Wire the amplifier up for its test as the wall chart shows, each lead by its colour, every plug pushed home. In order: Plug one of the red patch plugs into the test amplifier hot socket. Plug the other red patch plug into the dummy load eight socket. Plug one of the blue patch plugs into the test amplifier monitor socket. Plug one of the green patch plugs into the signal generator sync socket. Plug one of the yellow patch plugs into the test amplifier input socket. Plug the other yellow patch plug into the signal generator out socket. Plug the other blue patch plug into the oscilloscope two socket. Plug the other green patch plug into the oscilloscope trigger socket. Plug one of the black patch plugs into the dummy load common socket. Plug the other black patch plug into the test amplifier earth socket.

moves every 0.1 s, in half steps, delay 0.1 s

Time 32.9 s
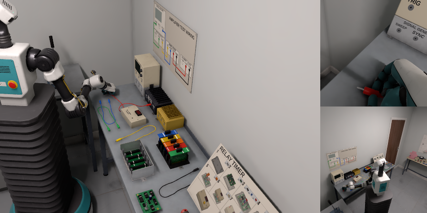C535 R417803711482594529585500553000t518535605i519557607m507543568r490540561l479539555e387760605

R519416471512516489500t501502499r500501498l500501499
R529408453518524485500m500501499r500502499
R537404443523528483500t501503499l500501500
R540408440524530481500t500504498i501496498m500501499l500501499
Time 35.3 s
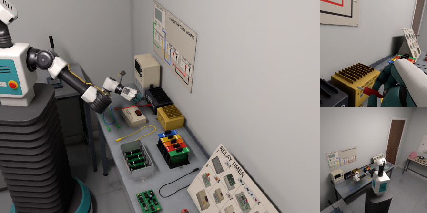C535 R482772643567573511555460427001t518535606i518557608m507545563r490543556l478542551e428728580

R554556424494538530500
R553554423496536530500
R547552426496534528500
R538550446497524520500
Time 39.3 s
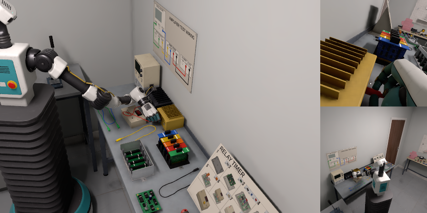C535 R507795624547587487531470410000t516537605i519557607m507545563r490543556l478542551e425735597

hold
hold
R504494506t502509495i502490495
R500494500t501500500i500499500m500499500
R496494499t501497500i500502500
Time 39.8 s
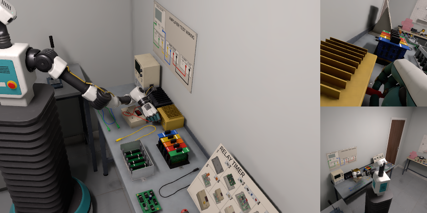C535 R507795624547587487531470410000t515537605i518557607m507545563r490543556l478542551e425735597

R494494498t501499500i500501500
R491490501t501498500i500502500
R489480502t500499500i500500499
R482460504t500493501i499507500m500499504r500499502l500499503
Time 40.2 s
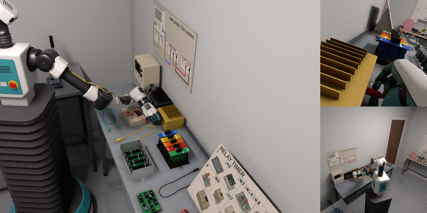C535 R507795624547587487531470410003t516534605i518559608m507544563r490543556l478542551e426734595

R473444505t501494501m500500506r500497504
R466438511499494504500t501496501m500500506r500498506l501498506
R463442521496488511500m500500506r500499503
R463454538493476521500m499500505r500500502l500500503
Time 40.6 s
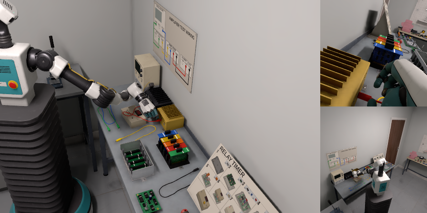C535 R503787625547587488533470410012t517528606i517566608m507544568r490540560l478540554e432725589

R466468556490466528500m499500504r500500502l500500502
R467478569491458533500
R470482574490456535500m500500501r500500502
R470482572490454535500r500500502l501500501
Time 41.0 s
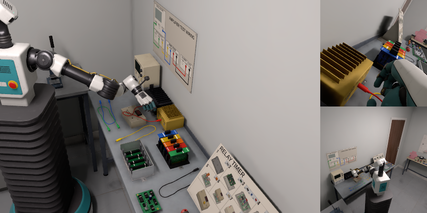C535 R497781632537593490551471419012t517528606i517566608m506544573r490540563l478540558e439712589

R469482570491454533500r500500502
R468480565491454531500r500500502
R467482563492456529500l500500501
R468482561492454529500
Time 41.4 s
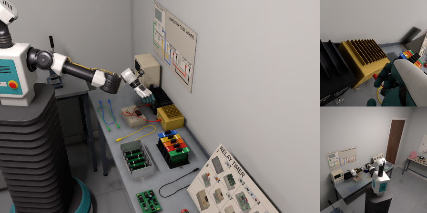C535 R490778648515599492581483443012t517528606i517567608m506544574r490540565l479539559e441706592

R467482563492454529500
R466480560492452529500
R464480559494450528500
R465480556494448528500
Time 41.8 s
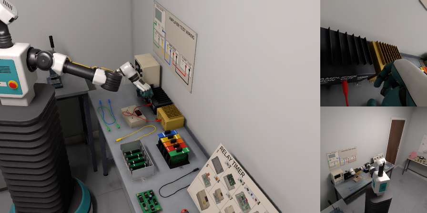C535 R483775660499599489596498471012t517528606i517567608m506544574r490540566l479539560e442705595

R465480556495448526500
R465484551495450526500
R465484545496450522500
R466486543497448520500
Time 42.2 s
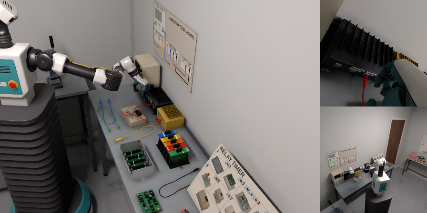C535 R476772670486597483599515505012t517528606i517567608m506544574r490540566l479539560e441706598

R464484542497446520500
R462486542497444520500
R463488540499444521500
R463492538500444519500
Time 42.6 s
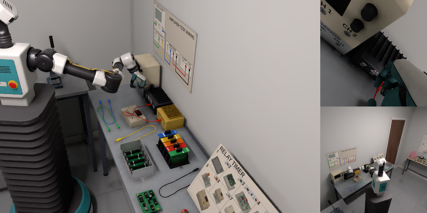C535 R471770677481595475590527534012t517528606i517567608m506544574r490540566l479539560e440710600

R465494534503446516500
R476494521503464510500
R488496509501484504500
hold
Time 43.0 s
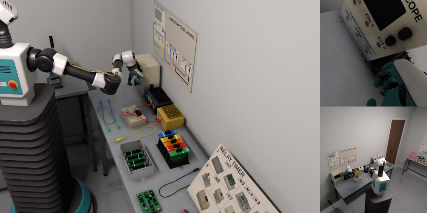C535 R464769684480593468567537564012t517528606i517567608m506544574r490540566l479539560e438714603

R496498499500500500500
hold
hold
hold
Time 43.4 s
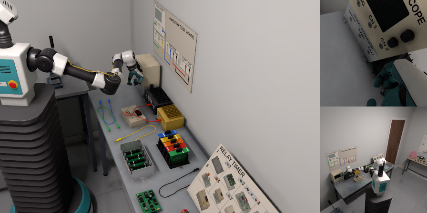C535 R463769684480593468566537565012t517528606i517567608m506544574r490540566l479539560e438715604

R487496508501482504500
R474496519503462510500
R467498527504448512500
R467500527506444513500
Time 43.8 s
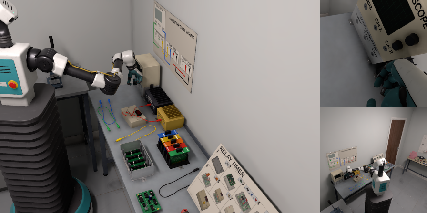C535 R461769686481592466557538572012t517528606i517567608m506544574r490540566l479539560e438716605

R467502522507444511500
R467502520509444512500
R468504518509444510500
R469504517512444508500
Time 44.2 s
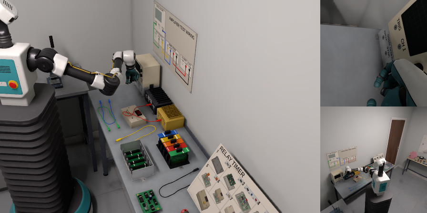C535 R456769690487592464524538589012t517528606i517567608m506544574r490540566l479539560e436719608

R470506513513446507500
R469508508513448507500
R470510506514448507500
R468510506514446507500
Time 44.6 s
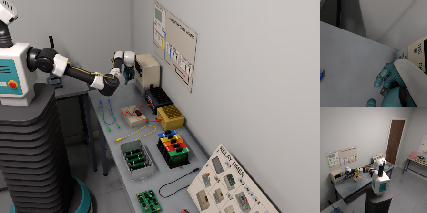C535 R451771693494594467493532594012t517528606i517567608m506544574r490540566l479539560e435720609

R470512502517446506500
R468512501518446504500
R467514497520446503500
R465516496520444503500
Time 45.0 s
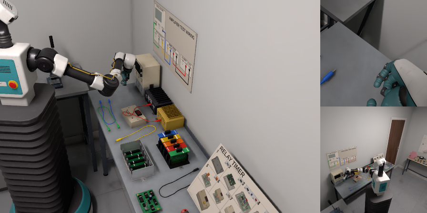C535 R445774694501597477454520587012t517528606i517567608m506544574r490540566l479539560e435721609

R467516492520446503500
R467516491520450503500
R468516489522450504500
R467518486522448504500
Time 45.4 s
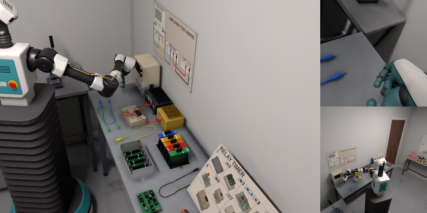C535 R439778694505600492426509567012t517528606i517567608m506544574r490540566l479539560e434722608

R467518484525446502500
R466518482525448502500
R465518479527448503500
R465518479527448503500
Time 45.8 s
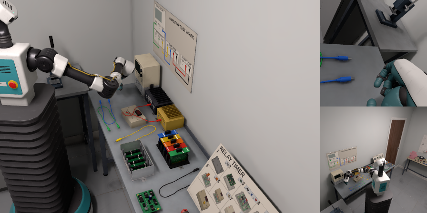C535 R433782692503600509408499538012t517528606i517567608m506544574r490540566l479539560e434722605

R467516478527450501500
R470514477527452501500
R471514475525454500500
R470514477525456502500
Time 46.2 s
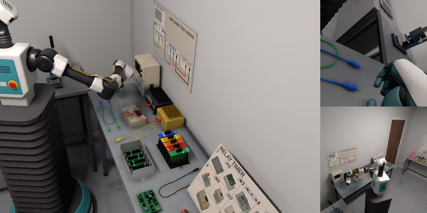C535 R427786688496596527400494505012t517528606i517567608m506544574r490540566l479539560e435722603

R475512481521464501500
R481508487515474501500
R490502492506486500500
R494500498502494501500
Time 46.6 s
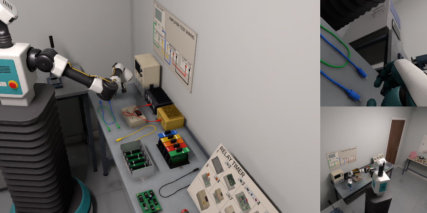C535 R422788685487592538402494480012t517528606i517567608m506544574r490540566l479539560e434723601

hold
hold
R498496499
R499504497504500499500t500501499i500499499
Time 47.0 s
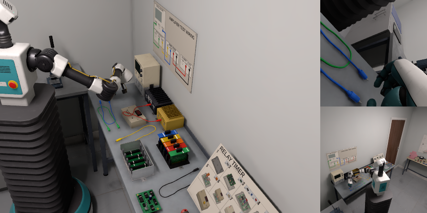C535 R422789685486591538403494477012t517528606i517567608m506544574r490540566l479539560e434723601

R499518496512498502500t501504499i501496499m500500499r500500498l500500498
R500536494520496505500t500501500i500499500m500500501r499500500l500500499
R500548494526494505500t500503499i500497499m500500499r500500499l500500499
R499552497524494504500t500499501i500501501m500500501r500500501l500500501
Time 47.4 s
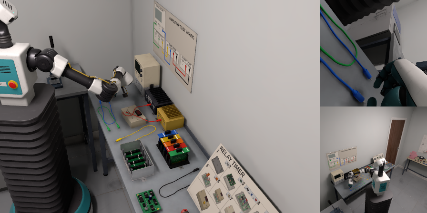C535 R422792684484588544403494476008t517530606i518564607m506544573r490540565l478539559e433724600

R497546501516496503500t500501500i500498500m500500499r501500500l501500500
R494534504508498503500t501503499i501495499m500500497r500500498l501500498
R497522503t500501500i500499500m500500501r500500501l501500500
R497512501t500503499i500497499m501500500r500500499l500500499
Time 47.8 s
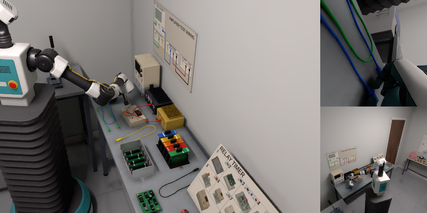C535 R422802685480582554404495472005t518532605i518562607m506543572r490540564l479539558e429730600

Rt500502502i500496501m500500503r500500502l500500502
Ri500496501
Rt501502501
Rt501498500i500500501
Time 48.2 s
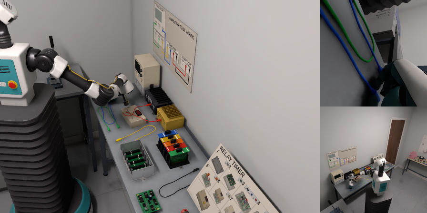C535 R421802685480582554404495472002t517535606i518559607m506543574r490540566l479539560e428731601

Rt501501499i500498499m500500499r500500499l500500499
Rt502504498i501495498m500500497r500500497l500500497
Rt501505498i501494498
R500500500m500500497r500500497l501500497
R500496500t501505499m500500497r500500497l501501498
R500484500i501494498m500500497l501501498
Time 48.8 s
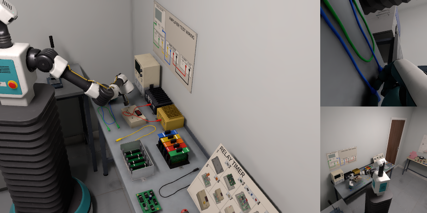C535 R421802685480582554404495472001t517535605i518559607m506543571r490540563l479539557e428732601

R502466501501502498500m500500497r500500497l500500498
R509448505498504493500m500500497l500500498
R524440511496508486500t501503499i501497499m500500497r500500497l500500498
R547438517493514476500t500502499r499501498
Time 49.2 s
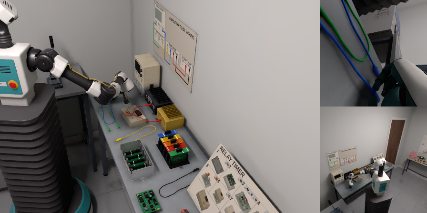C535 R423797685482582554404496473001t517535606i518558607m506543567r491540560l479540554e432727599

R570442523490522467500m500501498l500501499
R586444526489528458500m500501500r499502500
R594442529491532454500t500503499i500497499
R593442524493532453500
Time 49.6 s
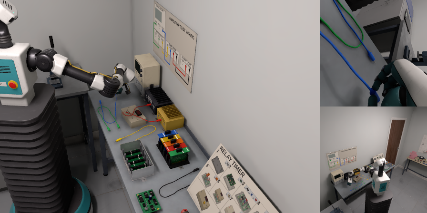C535 R436787689505587550402514485001t517535606i519558607m506544565r490541558l479541553e438714599

R589444519493532453500
R585448513495534454500t500504498
R580454509498536453500
R570464501499536455500t501504498i501496498m500500499r500500499
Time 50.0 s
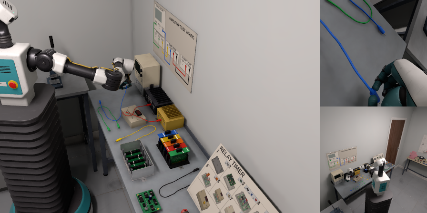C535 R455776692541581541410543505001t517535606i519558608m506544566r490542559l479541553e442705599

R556476497502536458500t501505498i501495497r500501498l500500499
R543492486504538463500m500501498
R534508476508542467500t501506497i501494497
R523522464512546472500t501507497l500501499
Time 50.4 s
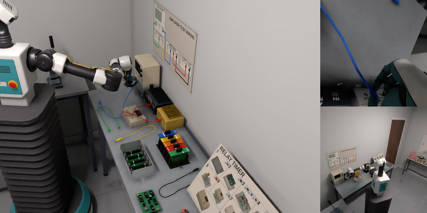C535 R468771692570566527429566525001t517535606i519558608m506545564r490543557l478541552e441707598

R512534455516548480500m500500499r500500499
R505544451519548490500i501493497
R501550449521548501500i501494497
R501550454521548512500t500504498i500496498
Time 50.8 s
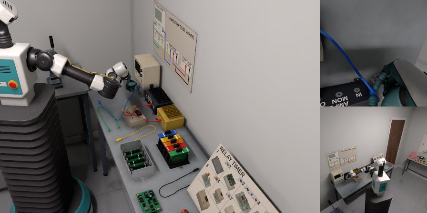C535 R472777683584554508450570550001t517535606i519558608m506545563r490543556l478542551e438715592

R501546460522546521500t500503498i500497498m500500501r500500501l501499501
R507540468523542525500m500499502
R511534474522536527500t500503499r500499502l501499502
R521530484517528523500m500499502
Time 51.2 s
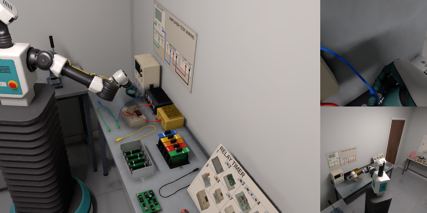C535 R473787674577563492461557573002t517535606i518558608m506545564r490543557l478541552e437714588

R528528493513520517500
R529524502507512511500
R525516507
R514508507
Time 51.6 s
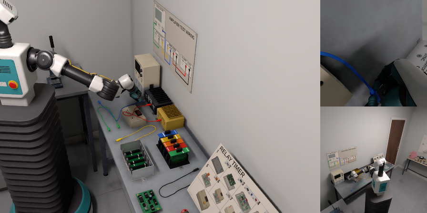C535 R478794672567573488467545583001t517535606i518558608m506544566r490542558l479541553e437715588

R505502504
hold
hold
hold
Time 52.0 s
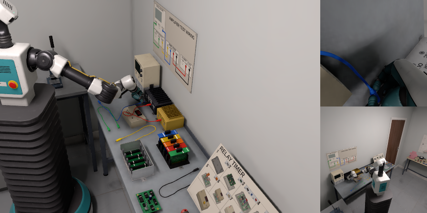C535 R480795673567574487467544583001t517535606i518558608m506544566r490542558l479541553e435719589

R502494501
R505492504499500502500
R509490505
R509490505499502502500
R509492505
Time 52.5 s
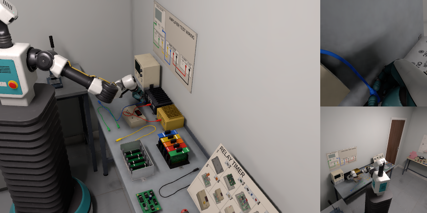C535 R481795673566574487467544583001t517535606i518558608m506544566r490542558l479541553e435719590

R507494505499500502500
R505498504
R505496504
R503496503
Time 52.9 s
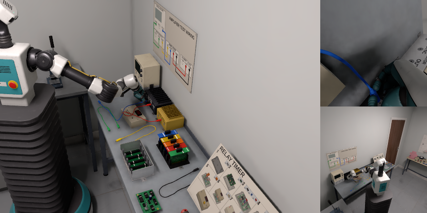C535 R483794674565575487466544583001t517535606i518558608m506544566r490542558l479541553e435719591

hold
hold
hold
R500496500t500506498i501495498
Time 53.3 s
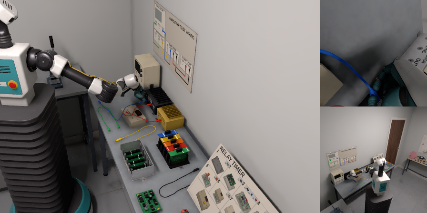C535 R484794675565575487466544583001t517535606i518558607m506544566r490542558l479541553e435720592

R502498501t500507497i501493497m500501499r500501499l500500499
R504498501t501509496i502492496m500501498r500501498l500501499
R504498501t501510495i502490495
R506496502t501512494i502489494l500501499
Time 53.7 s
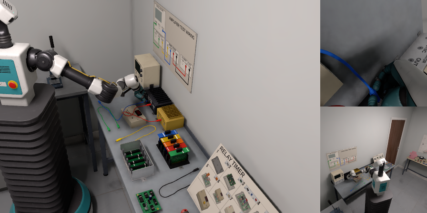C535 R484794675565575487466544583001t517535606i519558608m506545564r490543557l478541552e435720592

R507496505t501513493i502488493m500500499
R507496505t501515492i502486492
R505498504t501516491i502486491
R505498504r500501499
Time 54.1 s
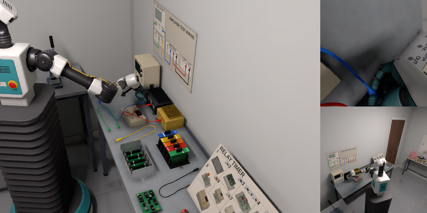C535 R485794675565575487466544583001t517535606i522557608m506545563r490543557l478542551e435721593

Rt502516491
R505496504
hold
hold
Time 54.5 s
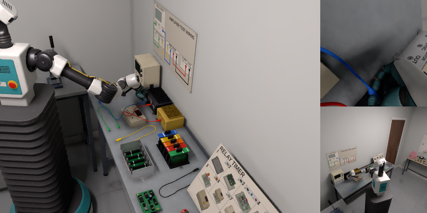C535 R486794676565575487466544583001t517535607i519558608m506545563r490543556l478542551e434722593

R500498500t501512493i501489494
R496500499t500504498i500496498
R494502498t500499500i500501500
R491502497t500497500i500503500
R483500494t500496501i500504500
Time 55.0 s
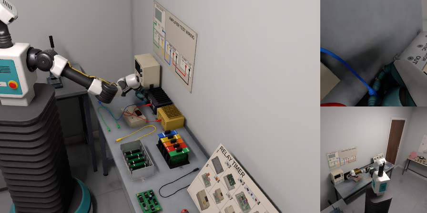C535 R486794675565575487466544583002t517534606i519558608m506545563r490543556l478542551e434722593

R477498492t500497500
R477496492m500500501r500500501
R479496493i500501500m500499505r500500503l500500503
R487496495t501500500m500500506r500498506l501498505
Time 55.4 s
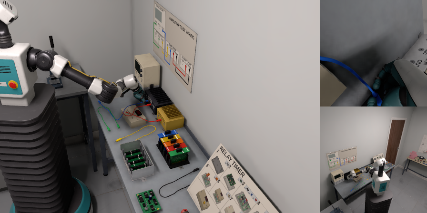C535 R482795674565575487466544583007t517531607i519562608m506545564r490543556l478542551e435720591

Ri499501500m500500506r500497507l501498506
Rm500500506r500498505l500499503
Rm500499505l500500502
Rm500500502r500500502l500500502
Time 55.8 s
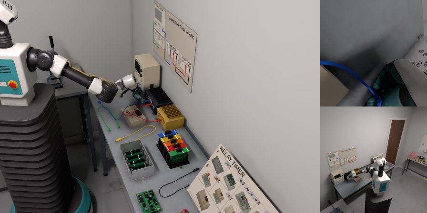C535 R481795674565575487466544583007t518531607i518563608m506544572r490541564l478540557e435719590

R496498499t500505500i501495500m500500502r500500502l501499503
hold
Ri501495500
Ri500495500
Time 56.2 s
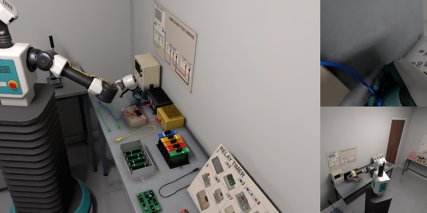C535 R481795673565575487466544583002t518534607i519559608m506544574r490541566l479539560e435719590

Ri500495500
Rt499496500i500495500
Rt500500499i501498499
Rt501509495i502491494m500500498r500500498l500500498
